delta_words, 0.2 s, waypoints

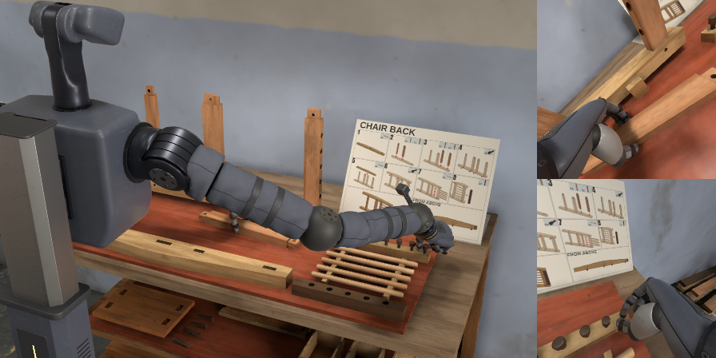R 406 942 1535, -15 88 45, 93 -2 36, 8, tips 15 31 124, 15 63 126, 6 44 75, -10 40 66, -21 39 59. L -89 969 1706, 0 100 0, -53 0 -85, 34, tips 15 -23 124, 24 -71 126, 6 -71 125, -10 -42 56, -22 -41 51. Base. Camera 1000, 0 43 90, 100 1 0

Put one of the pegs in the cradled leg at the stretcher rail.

R right 0 close 6t500504500i501494500m500501500r500500499l499500500 L right 0 tipaway 0 close 15t504462486i497520494m499519493r500500500l500500500 B500500500
